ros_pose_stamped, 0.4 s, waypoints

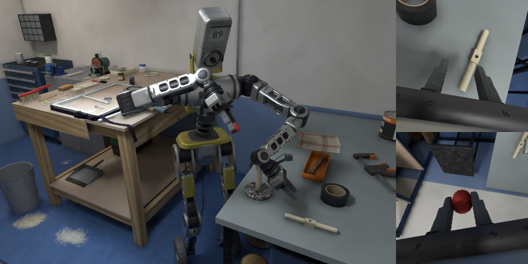R 526 -55 448, 68 28 -68, -66 64 -39, 31. L 516 220 109, 39 58 -71, 86 -52 5, 46. Base. Camera 1352 -397 845, -88 23 -42, 27 96 -3
right_pose: {position: {x: 0.5256, y: -0.0545, z: 0.4484}, orientation: {x: -0.421, y: 0.814, z: -0.032, w: 0.399}}
right_gripper: {position: 0.0306}
left_pose: {position: {x: 0.5163, y: 0.2202, z: 0.1086}, orientation: {x: -0.802, y: -0.463, z: -0.339, w: 0.167}}
left_gripper: {position: 0.0459}
base: {forward: 0.0000, left: 0.0000, turn_left: 0.000}

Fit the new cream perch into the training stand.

right_pose: {position: {x: 0.5257, y: -0.0546, z: 0.4484}, orientation: {x: -0.421, y: 0.814, z: -0.032, w: 0.399}}
right_gripper: {position: 0.0000}
left_pose: {position: {x: 0.5458, y: 0.2093, z: 0.0872}, orientation: {x: -0.859, y: -0.357, z: -0.337, w: 0.142}}
left_gripper: {position: 0.0505}
